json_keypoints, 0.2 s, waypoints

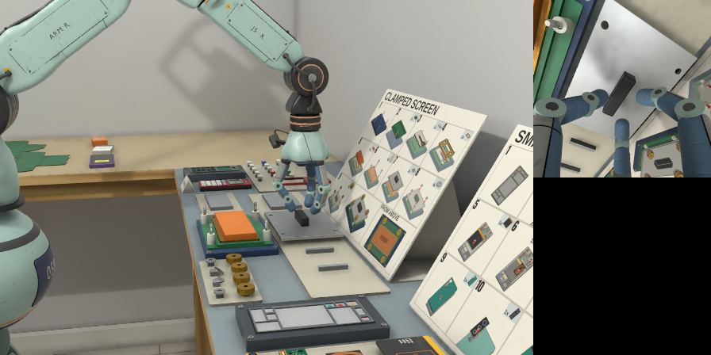R 556 8 56, 0 0 -100, 100 -1 0, 36, tips 0 -26 146, 23 13 147, -22 13 147. Base. Camera 250 -1191 410, 18 95 -24, 98 -19 -1
{"arm": {"points": [555.6, 7.8, 176.4, 527.9, 8.2, 56.4, 583.8, 7.8, 56.5], "thumb": [0.0, -25.7, 146.1], "index": [22.7, 13.1, 146.5], "middle": [-22.4, 12.9, 146.7]}, "base": [0.0, 0.0, 0.000]}

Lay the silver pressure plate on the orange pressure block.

{"arm": {"points": [555.7, 8.8, 159.4, 528.0, 9.2, 39.4, 583.9, 8.8, 39.5], "thumb": [0.0, -25.8, 146.1], "index": [22.8, 13.2, 146.5], "middle": [-22.5, 13.0, 146.6]}, "base": [0.0, -0.1, 0.000]}
